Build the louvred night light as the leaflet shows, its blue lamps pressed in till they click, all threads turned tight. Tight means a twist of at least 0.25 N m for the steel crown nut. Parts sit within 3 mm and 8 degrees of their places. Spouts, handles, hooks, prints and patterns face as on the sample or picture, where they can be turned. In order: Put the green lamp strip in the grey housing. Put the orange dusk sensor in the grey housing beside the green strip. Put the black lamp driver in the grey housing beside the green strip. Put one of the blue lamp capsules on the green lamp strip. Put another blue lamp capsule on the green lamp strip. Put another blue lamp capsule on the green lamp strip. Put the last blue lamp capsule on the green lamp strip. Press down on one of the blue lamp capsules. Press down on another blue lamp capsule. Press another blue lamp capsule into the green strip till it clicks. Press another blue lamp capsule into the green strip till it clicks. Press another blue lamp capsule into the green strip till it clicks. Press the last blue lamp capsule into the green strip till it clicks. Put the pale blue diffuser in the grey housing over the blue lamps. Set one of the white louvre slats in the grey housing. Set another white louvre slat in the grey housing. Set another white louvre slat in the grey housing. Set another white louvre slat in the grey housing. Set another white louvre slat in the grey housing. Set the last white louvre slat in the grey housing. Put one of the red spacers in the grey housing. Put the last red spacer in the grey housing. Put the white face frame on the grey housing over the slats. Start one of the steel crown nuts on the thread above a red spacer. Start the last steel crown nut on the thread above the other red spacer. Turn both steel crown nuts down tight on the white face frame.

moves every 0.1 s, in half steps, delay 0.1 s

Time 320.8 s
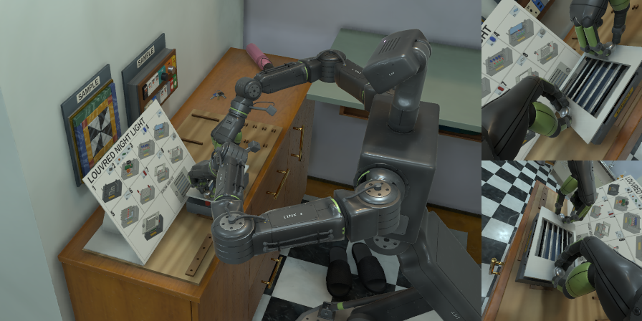C537 R494769607498600498435497424015t515531624i523562625m507562625r490540560l479539554e573717665 L479767568497600503564504423015t516468624i524437625m506438625r491460559l479460553e499718471

R501498498501572498500t500504499i500501500m500496499l500501498 L498498499500572500500t498494498i499502499m500502499r499499499l500499499
R501500498500574500500t500503499i500501500m500497499l500501499 L498498499502572501500t498493498i499503499r499499499l500499499
R501500498500576500500r499502501l500501500 L498498499502574501500t498492498m500503499
R501498498500580500500m500496498r499501502l500501502 L498498499500578500500t498488497i499505499m500504499r500499499l500499499e497536537
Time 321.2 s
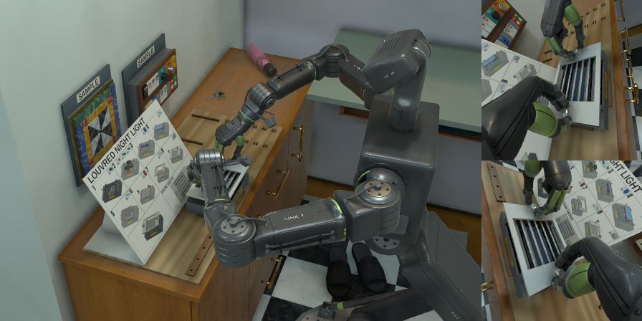C537 R494769607497600499406497467018t515530624i523563625m506563626r490541557l479540552e575714666 L479767568499600504516504401016t516469624i524437625m506438625r490459557l479459552e500717469

R501498498500584500500t501508498i500498499m500494497r500501501l500501501 L500498500500584500500t498486496i499506498m500505498r500498499e499558559
R500498500500590500500t502513497i499496499m500491497 L500500500500590500500t498488496e497548582
R501500498500602500500t502516495i499494498m499490496r500501498l500501499 L500500500500604500500t497490497i499504499m500503499
R501498498500608500500t501511497i500496499m499493498r500500499l500500499 L502498501499610502500t498494498i500503499m500502499
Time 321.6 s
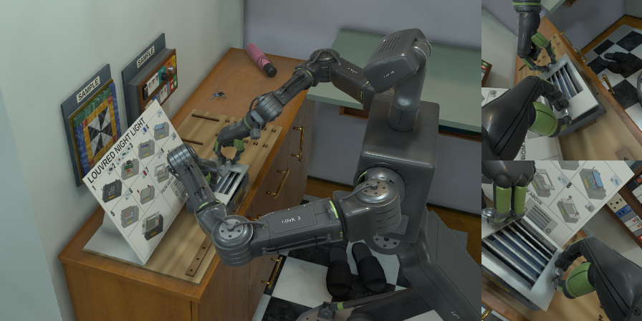C537 R494769607497600501404497527017t515531624i523563625m507563625r490542559l478541553e566716660 L479767568502600504457505410015t515468624i524437625m506438625r490457556l478458551e499726480

R501498498500594500500t500502499i501500500m500499499r499500500l500499500 L502498501498594499500t500499500i500501500m500501500r500501500
R501498498502560501500t499498500i500503500m500502500r500499501l500499501e449492453 L504498501498560499500t500502500i500499500m500499500
R503496499502504501500t500496500i500505500m500504500l500500501e489470494 L504496500497504501500t500504500i499497500m500497500
R503496499501450498500t500496500m500504500e533472536 L503496497497452501500t499504500i499495500m500495500
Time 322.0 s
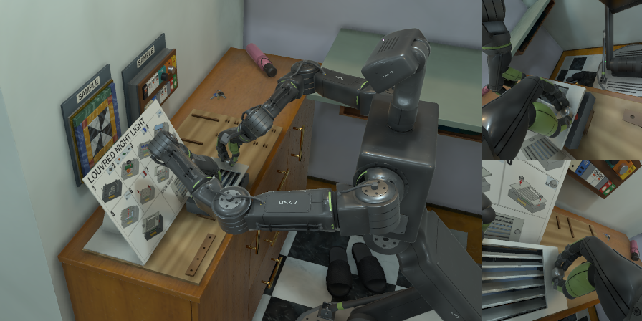C537 R493769607498600504439495579018t515530624i524563625m506563625r490542558l478540553e551719649 L479767568504600503412505453017t516469624i524436625m506438625r490458556l478458551e499723501

R504496501499410497500i500502500 L504496495497412501500i500496500
R504496501500392500500t500498500m500503500r500500502l501500501 L504496495499392502500t500503500i500499500m500497500r500501502l500501502e504516382
R504494501499394502500i500501501r500498503l500500502 L503496497502394501500i501500500r500501506l500501503
R503496499500402500500t500499500r500498503 L503498497503402499500t500502500m500499500r500501506l501503504
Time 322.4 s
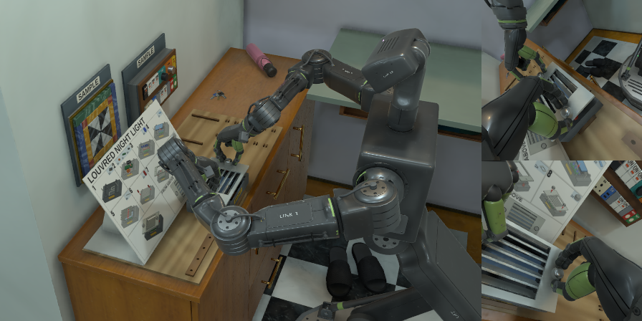C537 R494769607497600502407497536026t515526624i524567624m506568625r490541559l478541554e563714659 L479767568501600503449503414026t515473624i524432625m506433625r490458556l478458551e499727483

R500498500500412500500i500502500r500498503l501498503 L503498499503412499500i500499500r500501503l501502505
R499498502497420501500i500501500r500500502l501498503 L503498499502422501500r500500502l500500503
R499496502497426501500r500500502l501499503 L504498500500428500500m500499500r500500502l500500503e507516486
R500496500499430502500r500500502 L504498500500430500500r500500502
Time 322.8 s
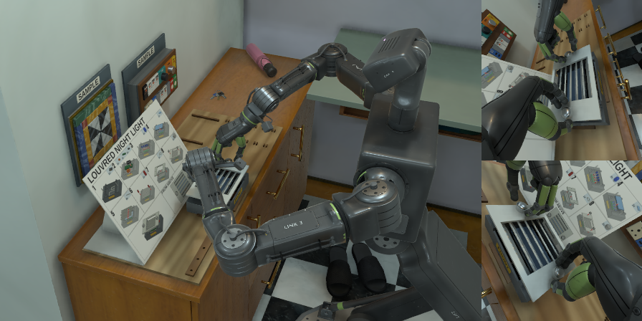C537 R494769607497600499406497465028t515525624i524569625m506569625r490539563l479539557e575712666 L479767568499600504518504402028t515475624i524431625m506432625r490460562l478460557e501727469

R498496499499430502500r500500502l500500502 L503498499500428500500r500500502l501501502
R498496499499430502500 L500496500502428501500r500500502
R500496500500428500500r500501501e474544484 L502498501502428501500r500500502l500500501
R501498498500416500500e459562472 L502500501500418500500
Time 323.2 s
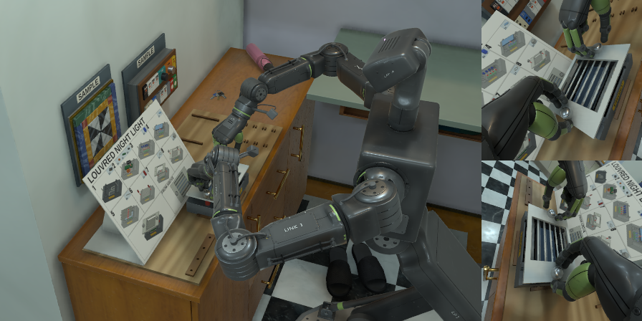C537 R494769608498600498435497424029t515525624i524569625m506569625r490539565l479539559e572716664 L479767568497600503565505424029t515475624i524431625m506431625r490460565l479461559e501730472

R503500499500400500500i500499500m500499500 L502498501500402500500t500499500
R501500498500388500500t500504500i500495500m500495500 L502498501500390500500t500495500i500504500m500504500
R499500497500382500500 L502500501500382500500
R500500496500394500500t500504500i500495500m500495500 L503500499498394499500m500504500e502492608
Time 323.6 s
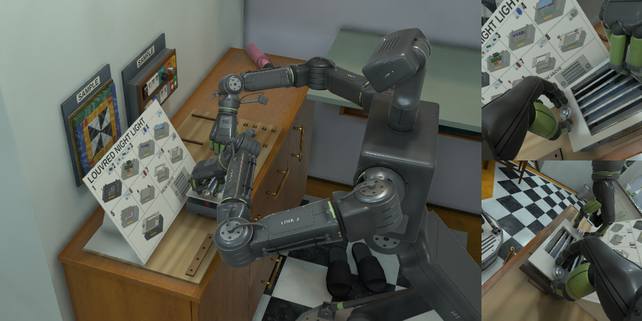C537 R493769608500600496493496400027t515526624i524567625m506568625r490540566l478539560e561722657 L479767568496600502597504476027t515474624i524432625m506432625r490460566l478461559e501733485

R501498496502416501500t500499500i500499500m500499500 L503500499498416499500t499500500i500499500m500499500e497458582
R503498499502446501500t501510497i499495498m500495498r500500499l500500499 L501498498499446502500t501490497i499504499m500504499r500500499l501500499e494452549
R503496499502476501500t502523492i498489496m499489495r500500497l501500497 L501498498499476502500t502475491i498512497m500511496r500500497l501499498
Rt503528489i498486495m499487494 Lt505463483i498519494m499518493l501500497
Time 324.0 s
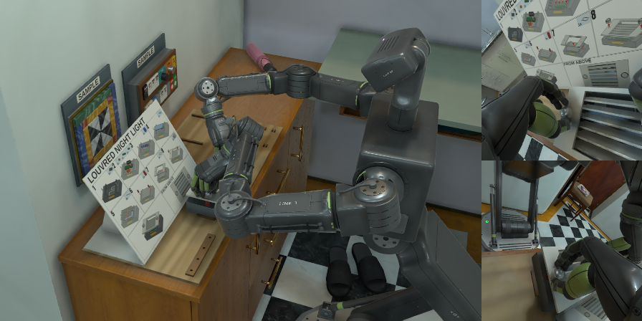C537 R493769608502600496552495415019t515529624i524563625m506563625r490540566l478539560e547721644 L479767568496600499593505537020t515470624i523435625m506435625r490460566l479461559e501728502

Rt503527489m499487494r500500497l501501497 Lt504464482i498516494m499516492r500500497
Rt503529488i498486495m500486493r500500497l501501497 Lt504466484m500516493r500500497l500500498
R501496498503516499500t503528489i498487496m500486494 L500500496501516498500t503472488i498512496m501512495r500500497l500500498e493482485
R501498498503542499500t502525490i498489496m500488495r500500497l500500498 L500502496501542498500t502479492i499509497m501510496r500500497l501499498
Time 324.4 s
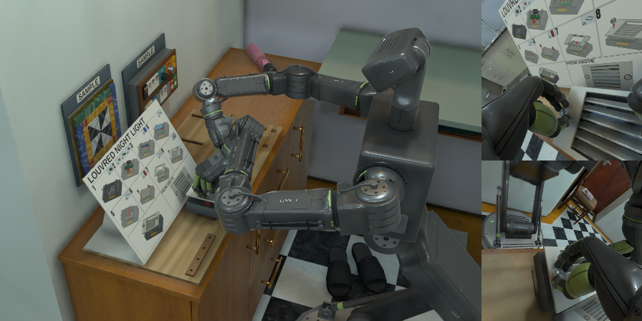C537 R493769608502600496555496416014t515532623i523561624m505562624r490540562l479540556e547721643 L480767569495600498592505540011t516465623i523439624m505438624r490460562l479461556e501727503

R503498499502574501500t502521492i499491497m500490496r500500497l500500498 L500502496500576500500t501485495i499506498m500507497r500500497l501499498
R503498499499602502500t502515495i499493498m501493497l500500498e583508576 L500504496500602500500t500491497i499502499m500504498l500499498e491482398
R501498498499612502500t502510497i499496499m501495498r500501498l500501498 L500504496500612500500t500496499i499500500m500501499r500499498
R503498499499608502500t502507498i499497499m500496499 L500502496500610500500t500496499i500499500m500501500
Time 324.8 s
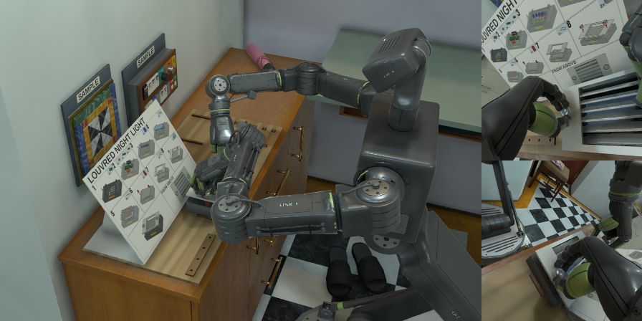C537 R493769608501600497508497400014t514532623i524561625m506562625r490540559l479540553e558722654 L480767568495600500600505492013t515467624i523439624m506438624r491460559l479460553e498722489

R501498498499600502500t502503499i499499499m500497499r500501499l500501499 L499502497500602500500m500501500r499498500l500499500
R501498498499588502500r499501499l500501499e552480532 L499502497500590500500i500501500r499499501
R501498498497578501500t501507498i499496499m500495498 L501502498501582498500m500501500r500500502l500500501
R503498499497576501500t502514496i499494498m500493497r499502499 L501502498503578499500l500501502e506486468
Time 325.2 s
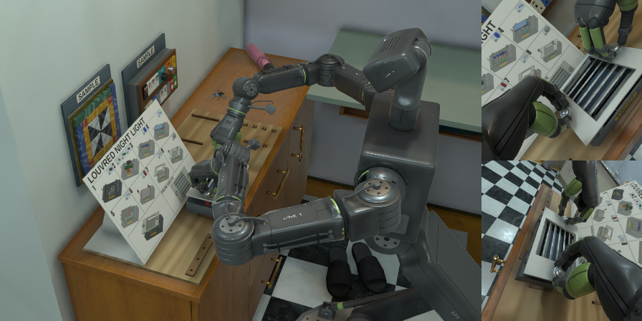C537 R494769607498600498439497420017t515531624i524562624m506563625r490541557l479541552e573720664 L479767568497600502569504428015t516468624i523437625m506437624r490458558l479459553e499720472

R503498499500576500500t502522492i498490497m499489495e509498504 L501502498502578501500r500501502
R501498498500576500500 L501502498502576501500
R501498498500576500500t503520493i498490497 L500502500502576501500l501500501
R501498498500580500500 L500502500502580501500e496532533
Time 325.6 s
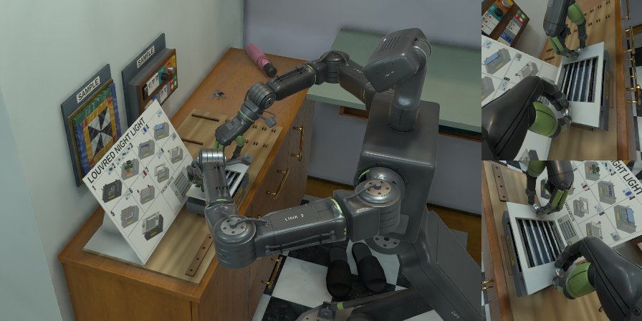C537 R494769607497600499407497464014t514532623i523561624m505562624r490543556l478542551e576719665 L479767568499600503520504402015t516468624i523437625m506437624r490459560l478460555e500717468

R499498497500584500500t503518494m500490496 L500502500500586500500e497550554
R500498500499588502500t503517494i499491497 L499502502500590500500e500562579
R500498500500600500500t503516495i499492498m501492497 L500502500501602498500
R498498499500610500500t502511497i499495499m501494498 L502502501501612498500t499496499
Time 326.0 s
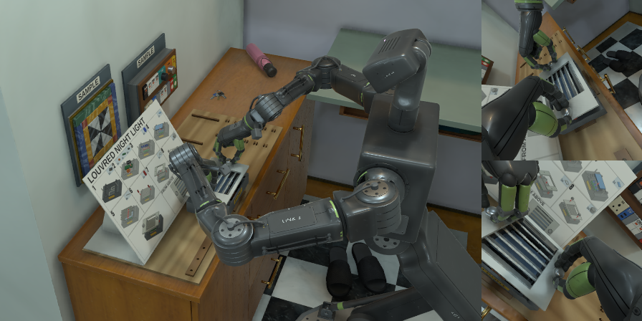C537 R494769607496600502405496532014t515532623i524561625m505562624r490543556l478542551e563724658 L479767568502600503453504412015t516468624i524437625m506437624r490459561l479460555e499727485

R501498498500598500500t500504499i499498499m500498499e421512432 L504502501502600501500t500499500i500501500m500501500
R501498498502570501500t500499500i499502500m499501500e444492451 L504502501502572501500t500501500i500499500m500499500
R503496499503514499500t500498500i500504500m499503500 L504500500500516500500t500503500i500496500m500496500
R503496499501460498500t501497500i500505500m499505500e524476528 L504500500500462500500t499504500i500495500m500495500
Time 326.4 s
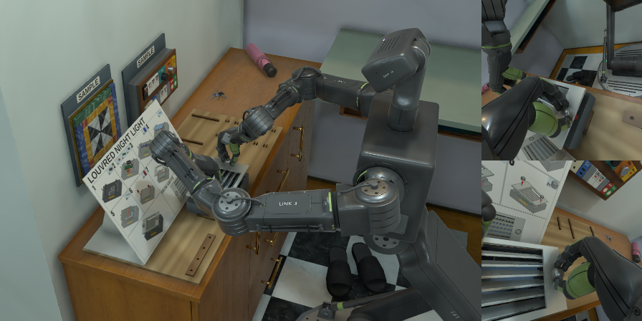C537 R493769607497600504439495579017t514530624i524561625m506563625r490543556l478542551e552725648 L479767568504600502412504453016t517469624i524437625m506437624r490459561l479460555e499724501

R503496499499418497500 L503498497502418501500m500497500
R504496500500394500500t500498500m500502500 L503494497502394501500e504522382
R504494501500392500500i500501500r500500501l500500501e586494560 L503494497502392501500t500501500m500499500r500500501l500500501
R504496501500398500500i500501500m501501500r500499502l500498502 L503496499502400501500t499502500i500499500m500499501r500500502l500500502
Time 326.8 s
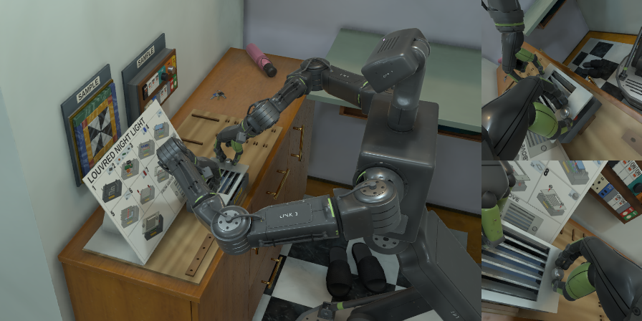C537 R494769607497600503408497540024t514527624i524566625m505567625r490543556l478542551e563720658 L479767568502600503445504416025t516473624i524432625m506433624r490459561l479460555e499728484

R502498501497406501500t500499500i500502500r501497504l501497503 L503498499503408499500m500498501l500501503
R500498500497414501500t501498501i500502501r500498505l500499503 L503498499503416499500t499502500r500500502
R499496502499420502500m501501501l501498503 L502498501503422499500r500500502e510518480
R499496502499422502500l500500505 L502498501502424501500r500500502l500500502
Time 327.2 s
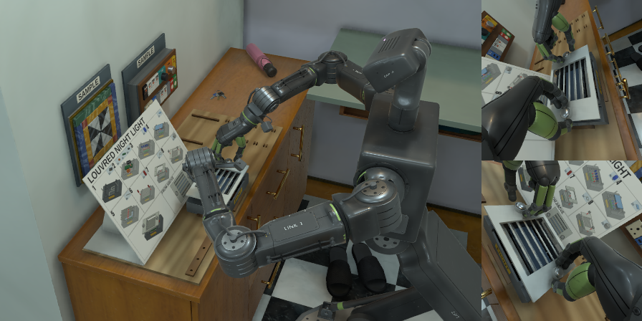C537 R494769607498600500404498473027t514526624i524568625m506568625r490540560l478539554e575719665 L479767568499600504511504401028t515474624i524431625m506431625r490459563l479461558e501727470

R498496499497424501500r500500502 L503498499500422500500r500500502e504524512
R498496499497426501500r500500502 L503496499500424500500
R500498500500422500500r500500502e465528478 L502498501500422500500
R501498498500408500500r500500502l501500501e449538466 L500498500500408500500
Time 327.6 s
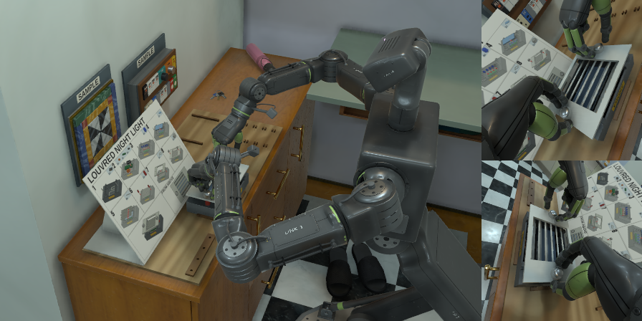C537 R494769608498600497433497426029t515524625i524569626m507569626r490540563l478539559e574718665 L480767568497600503562504421028t515475624i524431625m506431625r490459565l478461560e502732471

R501500496500396500500t500506500i500494500m500494500r500500502 L500498500500396500500t500496500i500504500m501505500
R501500498500386500500t501510498i500495499m500495499r500500501l501500500 L502500501500388500500
R501498498500384500500t500505500i500496500m500496500r500500501 L502500501500384500500t500496500i500504500m500505500e503506617
R501498496500400500500t501512496i499494498m499494497r500500499l500500499 L503500499500398500500t500499500i500501500m500501500e500478598
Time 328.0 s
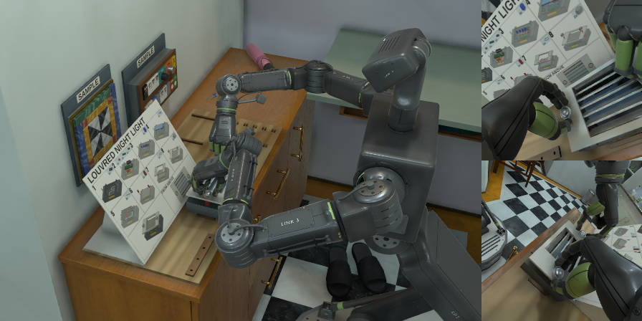C537 R493769608501600496500496400020t515529625i524565626m507565626r490540565l479539560e560724655 L479767568496600502598504482023t515472624i524434625m507435625r490459566l478461560e502736487

R501498496502426501500t501521493i498489497m499489496r500500497l500500497 L503500499497426501500t501492498i499504499m499505498l501500499e489438569
R501498496502480501500t501526490i498487496m499488495 L503498497497480501500t502478492i499510497m499512495r500500497l501500497e485438518
R501498496502534501500t501523491i499489496m500490496r500500497 L501498496498534499500t504465485i498517494m499518492
R503498497504580501500t500522492m500491496r500500497l501501498 L502498494501580498500t503468485r500500497e488478419
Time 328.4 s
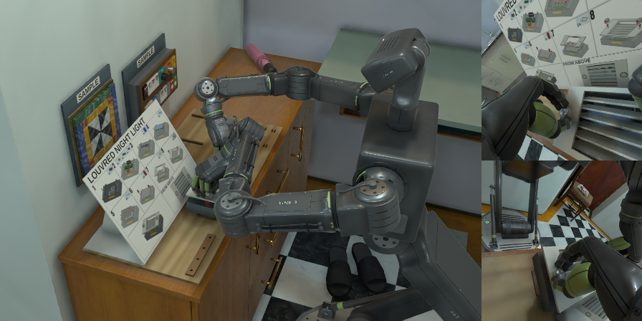C537 R493769608503600496547495412015t517532624i523562625m506562625r490540563l479539557e548723644 L479768569495600499595505532016t516468623i523437625m506437625r490459565l479461559e500727501

R501498498504606501500t500518494i499492497m500492497l501501498 L500498494500606500500t502471487r500500497l501500497
R501498498502612501500t500515495i499494498m500494497r500500497l501501498 L500498494500612500500t501473489i497513496
R501498498499608502500t501512496i499496499m500495498r500501497l500500498e583494557 L500500496498610499500t500479492i498511497m500513495r500500497
R501498498497600501500t501509497i499497499m500496498l500500498 L498504495500602500500t498489496i499504499m500510496r500500497l500500498
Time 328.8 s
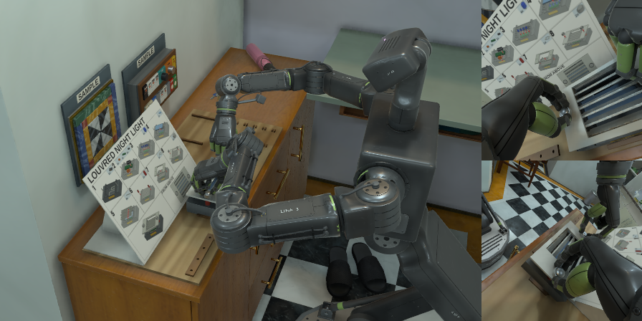C537 R494769608500600498472498404015t515532624i524561625m506563625r490540560l479540554e568724661 L480767568496600502590505457008t518462622i523442624m506437625r490460561l479461555e499722477

R499498497497590501500t501508498i499498500m500496499r500501498l500500498 L498506495500590500500t496497499i500501499m500507497l500500498
R499498497497582501500m499495499r500501498l500501498 L498506495500582500500t495502500i500498500m500504498r500499498l500499498
R501498498500580500500t502512497i499495499m499494498 L497506497500580500500t495502501i500497501
R500498500500580500500t502513496r500501499 L497506497500580500500m501503499r499498499
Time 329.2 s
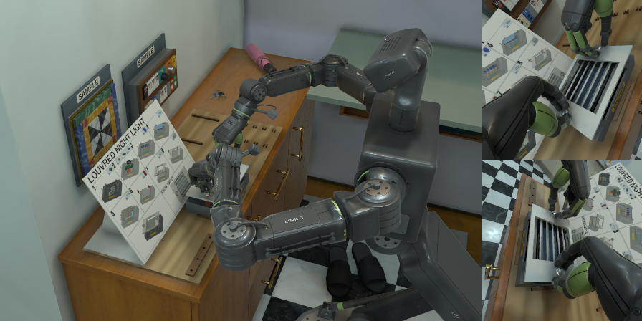C537 R494769607497600498424497435016t515531624i524562625m506563625r490541557l478540552e575722665 L480767568497600503551504414010t517465623i523442623m506438625r490459558l479460553e500721469

R498500499500578500500t502512497m500493498r499501499l500501499 L497506497500578500500t497499500i500497501m500504498l500499500
R498498499500580500500t501508498i499496499m500495499 L497506497502580501500r500500501l500500501
R498498499500586500500t501507498r500501499 L496506499502586501500m500503499e497540548
R500500500500590500500t501505499i499498500m500497499r500501500 L496504500500590500500t496499500i500501500e498552574
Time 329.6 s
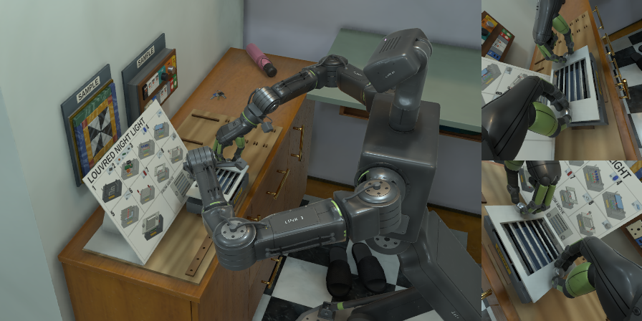C537 R494769607497600500401497487016t516532624i524562625m506563625r490542556l478542551e574723664 L480767568500600504496504400013t516466623i523439624m506438625r490458558l479459553e500721471

R500500500500600500500t501504499m500498499r500500502l501499501 L497506501501600498500r500500501l500500501
R500500500500612500500t501503499i500499499 L497506501501612498500t496499500i500501500
R500500500502602501500t500502500i500499500m500499500r500499500l500500501 L499506502500604500500t499499500m500501500
R502498501503580499500t500500499i500501500m500501500r500500498l500501499e436498442 L501504503500582500500t500501500i500499500m500499500r500500499l500500499
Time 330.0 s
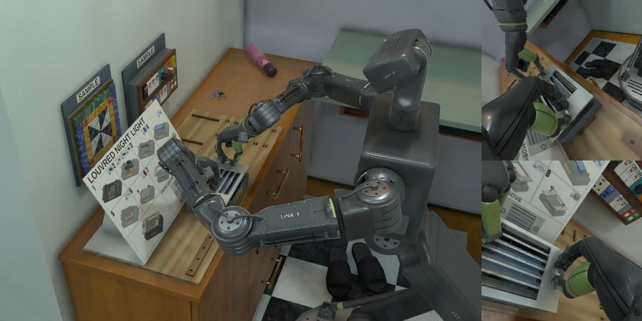C537 R494769607497600502417496556017t516530624i523562626m506563625r490542557l478541552e560728654 L479767568503600503431504428013t516466623i523439625m506438625r490459559l478460554e499726490

R503498499501548498500t500498500i500503500m500503500 L504504501500548500500t500503500i500497500m500497500
Rt500496500i500505500m500505500 L504504501500520500500t499505500i500495500m500495500
R503498499500504500500t500495500i500506500m500505500r500499504l501498502
Rt500496500r500499504l500499503 Li500498500
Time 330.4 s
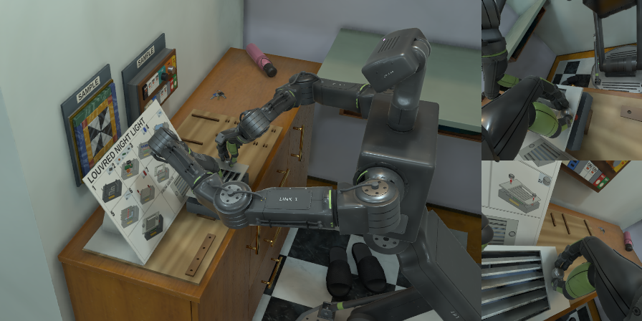C537 R493769607498600504445495583022t515528624i523565625m506566625r490542556l478542551e551728646 L479767568504600502409504460017t518468623i523436625m507435625r490459558l478460553e500723504

R503498499t500498500r500498507l501498506 Lt498502500
Rr500499505l500499503
R503498499500488500500r500500504l501498503e505482510 L503498499500490500500
R501498498500464500500r500500502l501499503e519462530 L501498498500466500500
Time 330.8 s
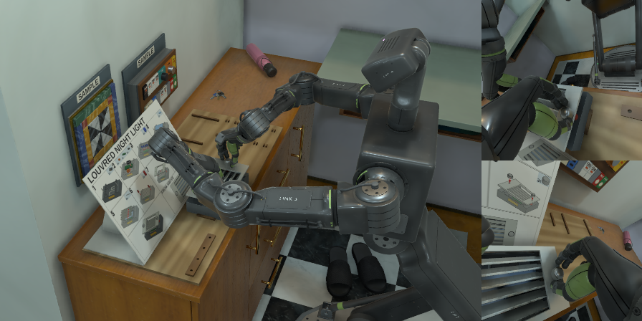C537 R493769607498600504445495584030t515524624i523569625m506569625r490540562l478540556e551728646 L479767568504600502408504460024t516472623i523434625m507433625r490459558l478460553e500723504

R501496498500436500500r500500502 L501496496500436500500t500499500
R503496499500406500500r500500502l500500502 L501496496502406501500m500499500r500500501l501500501
R504494500500392500500 L503494497502392501500t500501500i500498500r500500503l500500503
R504494501500396500500r500500501 L503496497502396501500t499503500m500499500r500500504
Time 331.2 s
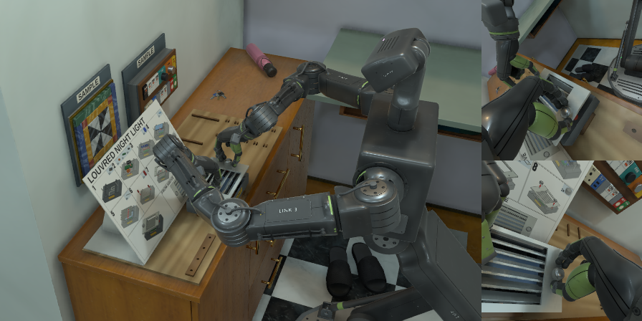C537 R494769607497600503410496543030t515524624i523569625m506569625r490540565l479539559e564721659 L479767568502600503442503419023t516472623i523434625m507432625r490459559l478460553e500729483

R502496501499404502500 L503496499502404501500t499503501i500498501m500499500r500500504l500500503e510498421
R499498502497410501500 L503498499503410499500r499500503
R499498502498416499500 L504498500503418499500l500500502e508500462
R499496502500422500500 L504498500503422499500r500500502
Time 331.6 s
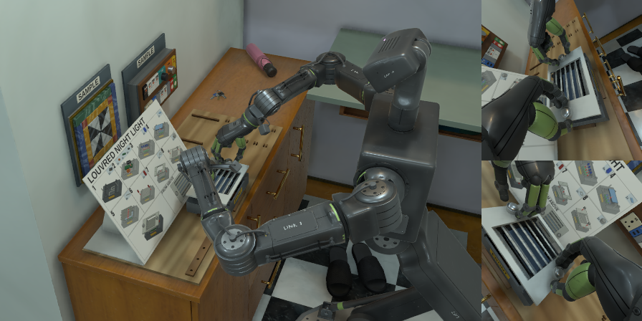C537 R494769607497600500403497475030t515524624i523569625m506569625r490540566l479539559e575718665 L479767568499600504507504400028t515475624i523431626m507431625r490459563l478460557e502728470

R500496500499424502500 L503498499500422500500l500500501
R500496500499424502500 L501498498500422500500
R500498500499424502500 L502498501500424500500r500501501
R501498498500418500500e460534475 L502498501500418500500l501501501
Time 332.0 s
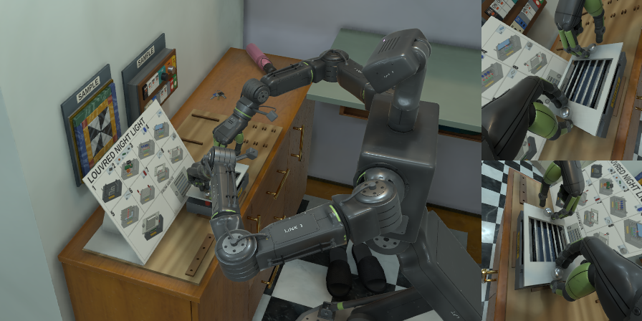C537 R494769608498600498431497428030t515524624i523569625m506569625r490540566l479539559e573719664 L479767568497600503560504420028t515475624i523432626m507431625r490459565l478460558e502730471

R501498498500406500500 L502498501500406500500r500501501
R501500498498392499500t500505500i500495500m500495500 L499498502500394500500t500495500i500506500m500505500l501501501
R501500498500384500500 L500500500500386500500
R500498496500388500500i500495500m500495500 L502500501499386502500t500495500e502498614
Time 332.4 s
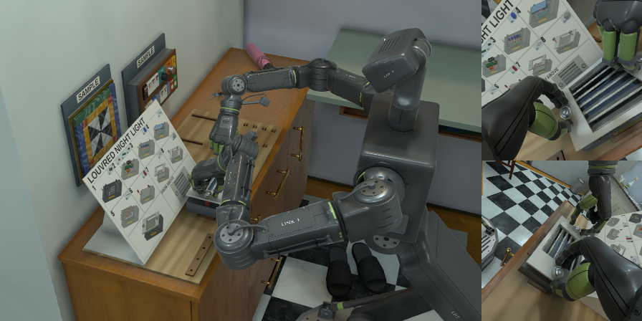C537 R493769608500600496485496401028t515525624i523568626m506568625r490540566l479539559e563724658 L479767568496600502595504468027t515474624i523433626m507432625r490460566l479461559e501732483

R501498496502406501500i500498500m500499500 L504500500497404501500t500494499i500504499m500502500e500474592
R503498499502440501500t501512497i499493498m500494498r500500498l500501499 L503498499497440501500t501485495i499508497m499507497r500500497l500500498e492446555
R503498499502496501500t502524492i498488496m499489495r500500497l501501498 L501498496498498499500t502479492i499511496m499510496e484430503
R503498499502550501500t502524491i498487496m499488495l501501497 L501498496500550500500t503483494i499509497m499508496r500500497l501500497e482442451
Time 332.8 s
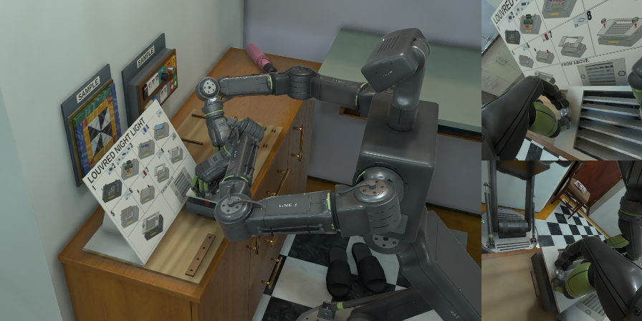C537 R493769608502600496549495413018t516530624i523563625m506564625r490540566l479539559e548723644 L479768569495600499594505533017t514469624i524438625m506436625r490460566l479461559e500728501

R503498499502590501500t502522492r500500497 L502498494501588498500m500507498r500500497
R503498499500610500500t502520493m500491496r500500497l500500498 L500498496501610498500t501484495r500500497l501499498
R503498499500612500500t502518494i499490497m501492497l500500498 L500498496500612500500t500485496r500500497l500500498
R501498498500608500500t501513496i499492498m501494498r500500497l500500498e578488553 L500498496500608500500t499486496i498507498m500506498r500500497l500500498
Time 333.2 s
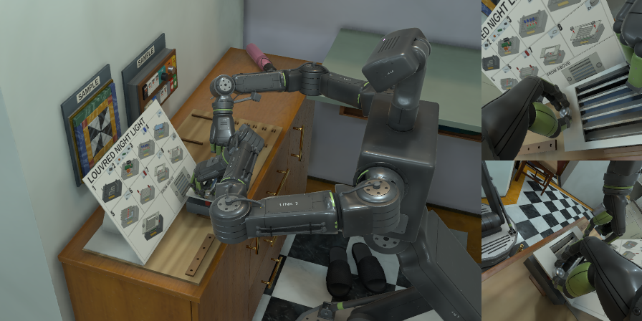C537 R493769608500600497496497400014t515533624i523562625m505562624r490540562l479540556e561725656 L479768568496600501598504479014t516468624i524439625m506438625r490460562l479461556e498720485

R501498498499598502500t501509497i499494498m500496498l500501498 L499498497500598500500t499489497i498506499m500504498l500500498
R501498498499586502500t501506498i499496499m500497499r500501497l500501498 L499500497502588501500t499492498i499504499m500503499r500499497l500499498
R501498498499580502500t501504499i499497499m500498499l500501498 L499500497502582501500t498495498i499503499m501502499l500499498
R501498498500578500500 L499498497501578498500t498497499i499502499m501501500
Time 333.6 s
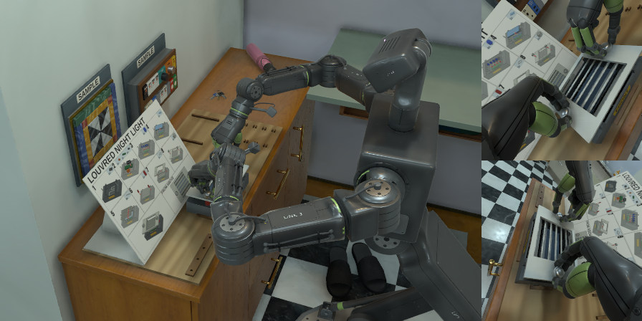C537 R494770607498600498431497428016t515531624i524562625m506562625r490541559l479541553e574722664 L480768568497600503560504420015t516468624i524439625m506437625r490460559l479460553e500718470

R503498499498578499500t501508498i499495499m500496499r500501499 L498498499501576498500t498498499r499498500l500499500
R501498498500578500500t502510497i499495498l500501499 L498498499502576501500t498497499r499499501l500500501
R501498498500580500500i499494498r499501499 L498498499502578501500t499492498i499505499m500503499
R501498498499582502500t501508498r499501499 L498498499500582500500t499490497m500504498r500499499l500499500e497550552
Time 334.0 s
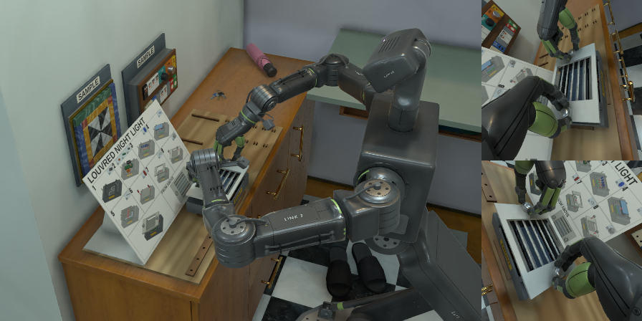C537 R494770607497600500401497483016t515531624i524562625m506562625r490542557l478542552e573723664 L479767568499600504500504400017t516469624i523438625m506437625r490458558l478459553e500720471

R501498498499586502500t501510497m500495498 L500500500500588500500t499489497i499507498l500499499e500560575
R499498497500600500500t501511497r500501499 L500500500500600500500t499490497i499506498
R499498497501610498500t501509498i499495499m500496499 L500500500498610499500t499493498i499505498m500502499l500500499
R501498498500600500500t501503499i500498499m500499499 L502500501499600497500t500497500i500502500m500501500
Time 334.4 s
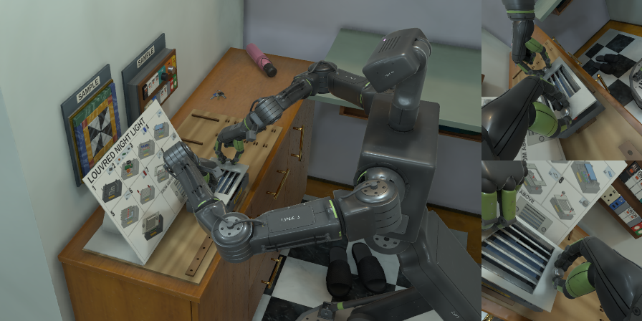C537 R494770607497600502413496549016t515531624i524562625m507562625r490543556l478542551e559727654 L479767568502600504437504422015t516468624i524438625m506437624r490458557l478458552e499726490

R501498498500574500500t501499500i500501500m500501500r500499500e442508444 L502498501501576498500t500501500i500499500m500499500l500500501
R501498498501520498500t501497500i500504500m500503500 L504498500500522500500t500503500i500497500m500497500r500500501
R503496499503466499500t501496500i500505500m500505500 L505498498497466501500t499505500i499495500m500495500
R502494501500420500500 L503496497497420501500m500496500e498520403
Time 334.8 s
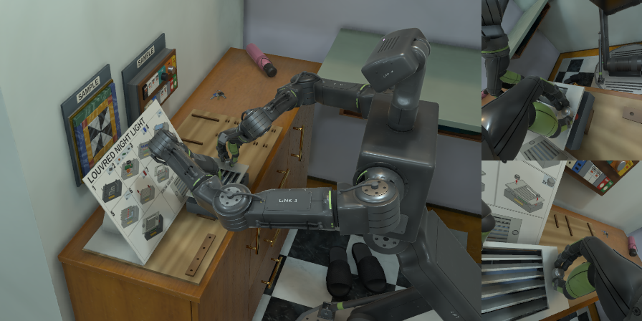C537 R493769607498600504438496579019t515529624i524563625m506564625r490542556l478542551e553728648 L479768568504600503412505453019t517470624i524436626m506436625r490457557l478458552e499724501

R503494499500394500500i500503500m500503500r500500501 L503496497500394500500i500496500r500501501l501501501
R504496500500392500500m500502500r500499504l500500503 L503496497503392499500m500499500r500500502l500500502
R504498500500400500500t500499500l501498505e572476548 L505496498503400499500t499501500r500503504l501502503e510498412
R502498501499406502500i500501500r500499507l501497504 L503498499502408501500t499501500m500499501r500503504l500501503
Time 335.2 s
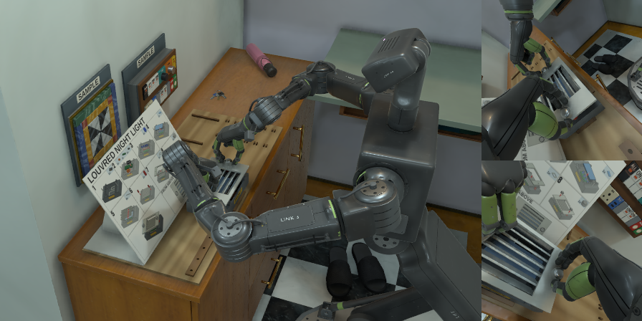C537 R494769607497600502403497523027t515526624i524568625m507568625r490542558l478542552e567725660 L479767568501600504461504408027t516474624i524431626m506432625r490458559l478459554e500728479

R499498502497412501500l501498504 L503498499502414501500r500502504
R499498502498418499500r500500504l500500503 L504498500503420499500t500501500l500500502e510520480
R499496502497420501500r500500502 L504496501501420498500r500500502e509534499
R500496500497422501500r500500502l500500502 L500498500500420500500r500500502l501500502
